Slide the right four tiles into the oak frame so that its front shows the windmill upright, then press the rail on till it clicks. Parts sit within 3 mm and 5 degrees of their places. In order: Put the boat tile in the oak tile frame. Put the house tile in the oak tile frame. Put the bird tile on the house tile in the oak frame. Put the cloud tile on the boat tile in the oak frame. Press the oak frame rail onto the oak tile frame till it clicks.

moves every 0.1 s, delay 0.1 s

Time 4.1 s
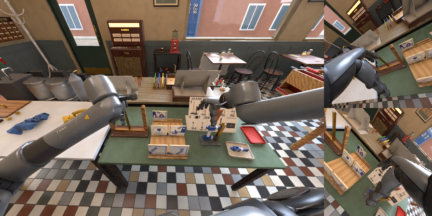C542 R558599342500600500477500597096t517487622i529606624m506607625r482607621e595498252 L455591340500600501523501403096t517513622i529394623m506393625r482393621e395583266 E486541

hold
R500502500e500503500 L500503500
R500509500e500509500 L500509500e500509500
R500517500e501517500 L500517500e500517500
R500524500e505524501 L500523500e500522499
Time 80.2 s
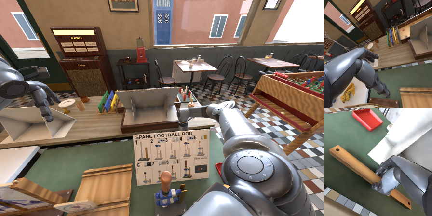C538 R546677371498599515516515402022t517527623i525565625m506565625r486564622e568573327 L400562325500600500552501415096t517513622i529394623m506393625r482393621e383565233 E468538

R500479500
R500476499
R500480499
R500486500
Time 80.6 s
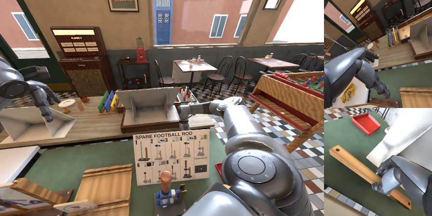C538 R546668371498599516516516402022t517527623i525565625m506565625r486564622e572566327 L400562325500600500552501415096t517513622i529394623m506393625r482393621e383565233 E468538

R500493500
R500498500
hold
hold
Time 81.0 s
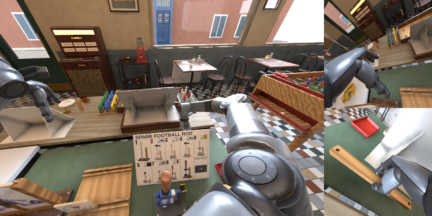C538 R546666371498599515516515402022t517527623i525565625m506565625r486564622e572565326 L400562325500600500552501415096t517513622i529394623m506393625r482393621e383565233 E468538

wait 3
R500500500
hold
Rt504537484r501492497
hold
hold
R509494502503501501500
R518486505505502503500
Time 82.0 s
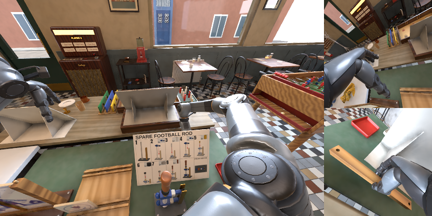C538 R547665372498599517515517403022t517527623i525565625m506565625r486564621e574564326 L400562325500600500552500415096t517513622i529394623m506393625r482393621e383565233 E468538

R523475508508500504500
R523464511510495503500
R519451513511489501500
R513443513511485499500
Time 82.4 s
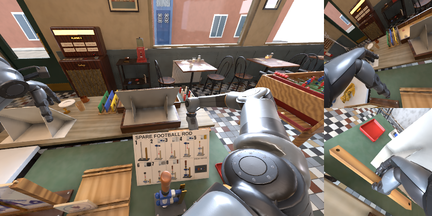C538 R556650377492595530521532407022t517527623i525565625m506565625r486564621e585553320 L400562325500600500552501415096t517513622i529394623m506393625r482393621e383565233 E468538

R507438512510482497500
R504437511509479496500
R501436509508478496500
R499436507508477496500
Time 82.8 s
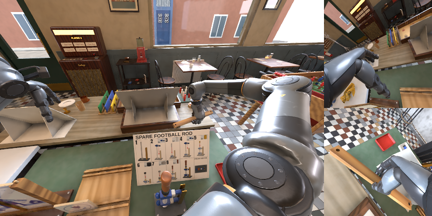C538 R559622382485590541549542424022t517527623i525565625m506565625r486564621e592540311 L400562325500600500552500415096t517513622i529394623m506393625r482393621e383565233 E468538

R497436505507474495500
R495436503506472494500
R493438500505470494500
R492441498504469493500
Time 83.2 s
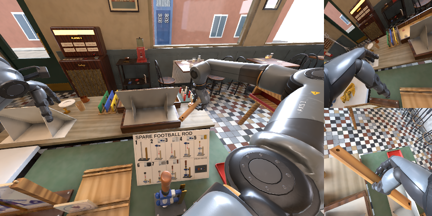C538 R556594384474588540579543456022t517527623i525565625m506565625r486564621e597534304 L400562325500600500552500415096t517513622i529394623m506393625r482393621e383565233 E468538

R491447495502468493500
R490454491500468493500
R489463487498468494500t503537485
R489471484497468494500
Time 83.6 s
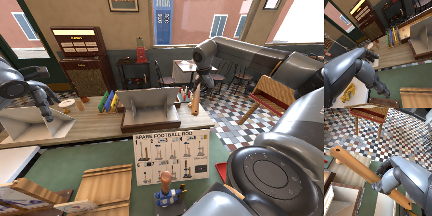C538 R552573379467591526594535500022t517527623i525565625m506565625r486564621e599531299 L400562325500600500552501415096t517513622i529394623m506393625r482393621e383565233 E468538

R489482480494468493500
R489492476492469493500
R489504472490470493500
R491512470489474493500
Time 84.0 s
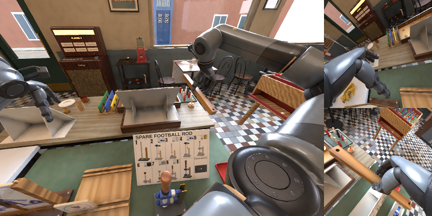C538 R547569368470595500587527541022t517526623i525565625m506565625r486564621e601530295 L400562325500600500552501415096t517513622i529394623m506393625r482393621e383565233 E468538

R495512473490481495500
R497509478491487496500
R499504488e501503500
R499501497
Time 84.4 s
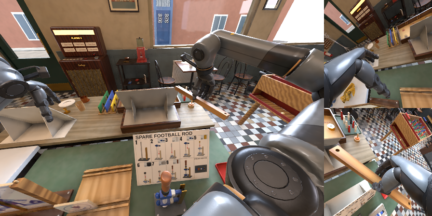C538 R546574358478596483579528555022t517526623i525565625m506565625r486564621e602530293 L400562325500600500552501415096t517513622i529394623m506393625r482393621e383565233 E468538

hold
R500500500499500500500
hold
hold
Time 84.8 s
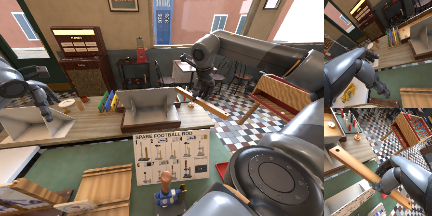C538 R545573358478596482579529555022t517526623i525565625m506565625r486564621e602530294 L400562325500600500552501415096t517513622i529394623m506393625r482393621e383565233 E468538

hold
B494500507
B483500518
R501498497501500500500 B471499532
R501496494 L501497493 B461498543
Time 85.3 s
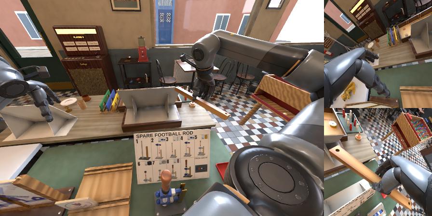C539 R545574358478596481579529555022t517526623i525565625m506565625r486564621e602530291 L400563324500600500552500415096t517513622i529394623m506393625r482393621e384565228 E468538

R500496494 B451498552
L500498495 B444497558
B439497564
B437496568
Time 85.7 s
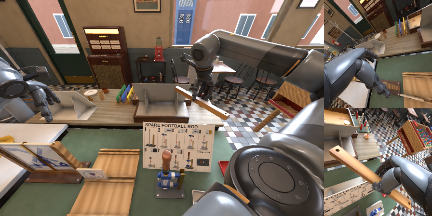C538 R545573358478596482579528555022t517526623i525565625m506565625r486564621e602530293 L400562324500600500552500415096t517513622i529394623m506393625r482393621e385565227 E468538

R501500500 B436496568
L500499499 B439496565
B443497560
B449497553
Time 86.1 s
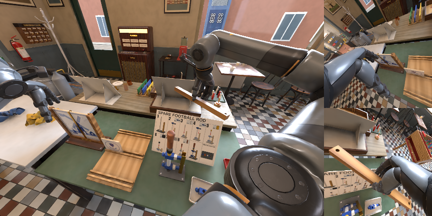C538 R545573359478596483579528555022t517526623i525565625m506565625r486564621e602530294 L400562324500600501552501415096t517513622i529394623m506393625r482393621e384565228 E468538

B458498545
R501501502 L501501503 B468499534
B479499521
L500502504 B491499510
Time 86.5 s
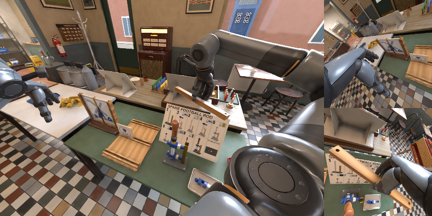C538 R545573359478596483579528555022t517526623i525565625m506565625r486564621e602530294 L400562324500600501552501415096t517513622i529394623m506393625r482393621e383565232 E468538

R500501503 L500501505 B502499507
B514500515
L499502503 B526500529
L496503501 B536501544
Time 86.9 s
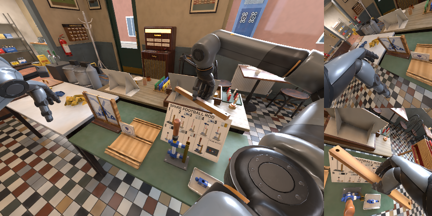C538 R545573358477596483578528555022t517526623i525565625m506565625r486564621e599530297 L400561325499600501552501415096t517513622i529394623m506393625r482393621e380565234 E468538

R494500503 L493503501 B545502554
R494500502 B552503561
L497501500 B558504565
B562504569
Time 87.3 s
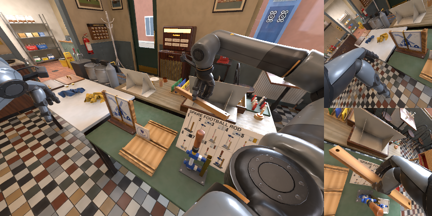C538 R545573358478596482579528555022t517526623i525565625m506565625r486564621e598530299 L400562324499600500552501415096t517513622i529394623m506393625r482393621e380565233 E468538

B564505569
R498499500 B563505568
B561505565
B557504559
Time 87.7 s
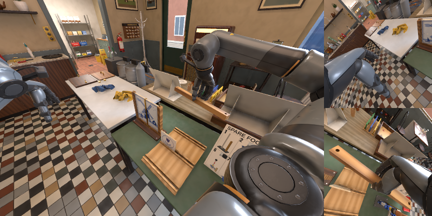C538 R545574358478596482579528555022t517526623i525565625m506565625r486564621e598530298 L400562324500600500552500415096t517513622i529394623m506393625r482393621e380565232 E468538

B550503551
R502498497 B541503541
B532502532
L503497497 B522502520
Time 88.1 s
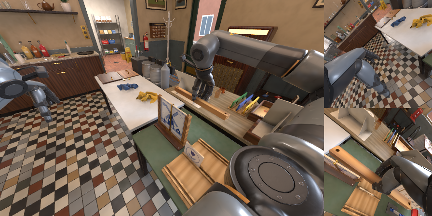C538 R545574358478596482579528555022t517526623i525565625m506565625r486564621e601530295 L400562324500600500552500415096t517513622i529394623m506393625r482393621e382565232 E468538

R503498497i498479492r500491496 L503498498 B510501508
R504499497 L504498498
hold
Rr500493497
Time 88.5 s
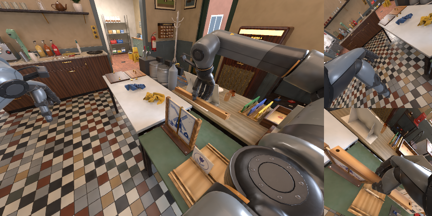C538 R545574358478596482579528555022t517526623i525565625m506565625r486563621e602530293 L400562324500600500552500415096t517513622i529394623m506393625r482393621e383565233 E468538

hold
R497500502 L497502502
hold
hold
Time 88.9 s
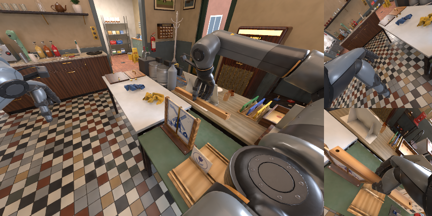C538 R545574358478596482579528555022t517526623i525565625m506565625r486564621e602530293 L400562325500600500552500415096t517513622i529394623m506393625r482393621e383565233 E468538

hold
hold
R494507511 B500500500
R488515524501500500500
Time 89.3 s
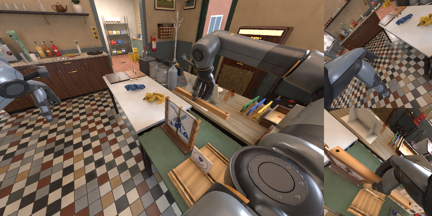C538 R545574359478596483579528555022t517526623i525565625m506565625r486564621e601530295 L400562325500600501552501415096t517513622i529394623m506393625r482393621e383565233 E468538

R483525535502500498500
R480531541504500497500
R479533542506499495500
R480531539507499494500
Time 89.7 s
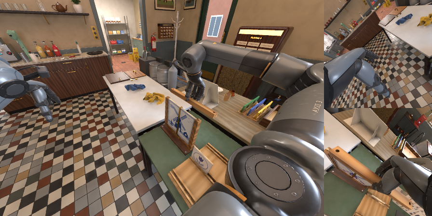C538 R538585375481597486579523556022t517526623i525565625m506565625r486564621e592533309 L400562325500600500552501415096t517513622i529394623m506393625r482393621e383565233 E468538

R484527528506500495500
R490521516504500497500
R496511507503500499500
R500503502
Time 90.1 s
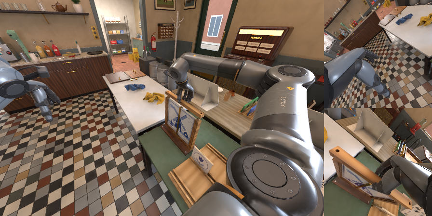C538 R533597386488599492580514558022t517526623i525565625m506565625r486564621e586537316 L400562325500600500552501415096t517513622i529394623m506393625r482393621e383565233 E468538

hold
hold
R500501498501500499500
R500503496502500499500
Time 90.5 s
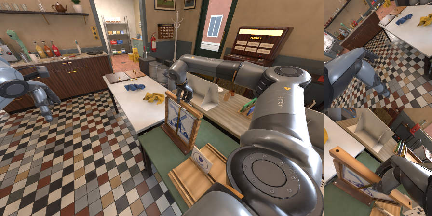C538 R532597386488599494580514558022t517526623i525565625m506565625r486564621e585537316 L400562325500600500552501415096t517513622i529394623m506393625r482393621e383565233 E468538

R500504497
R500504498
R500504499
R500504500
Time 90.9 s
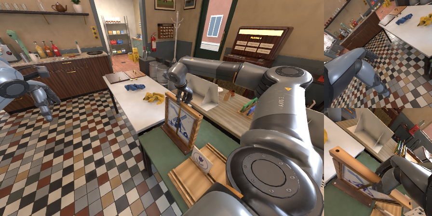C538 R532599385489599495580512558022t517526623i525565625m506565625r486564621e586537316 L400562325500600500552501415096t517513622i529394623m506393625r482393621e383565233 E468538

R500505500
R500506500
R500505500
R500505500
